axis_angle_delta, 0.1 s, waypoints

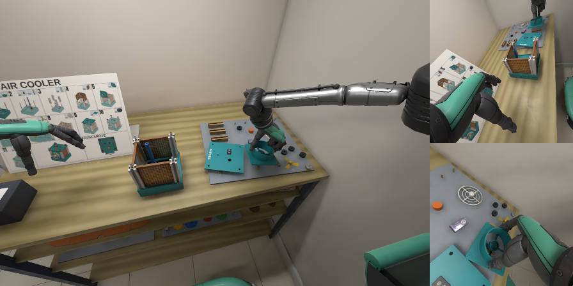R 489 -308 97, 1 12 -99, -10 -99 -12, 78, tips 15 -2 125, 24 93 128, 6 89 125, -10 42 56, -22 42 51. L 502 321 192, -13 -11 -98, -64 77 0, 96, tips 15 12 123, 21 -106 124, 4 -106 125, -13 -107 122, -28 -104 102. Base. Head -14 41. Camera 108 -20 550, 69 -18 -70, -23 -97 1

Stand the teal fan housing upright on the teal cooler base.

right position: 0.8 8.9 3.9; rotation: 1.00 -0.08 0.05 25.7; gripper: 6.3; thumb: 0.1 1.9 0.2; index: 0.0 -0.1 0.0; middle: 0.0 -1.7 -0.3; ring: 0.0 0.0 0.0; little: 0.0 0.0 0.0
left position: 0.0 0.1 0.1; rotation: 0.74 0.63 0.24 0.2
base: 0.1 0.0 0.0
head: 1.0 -0.2
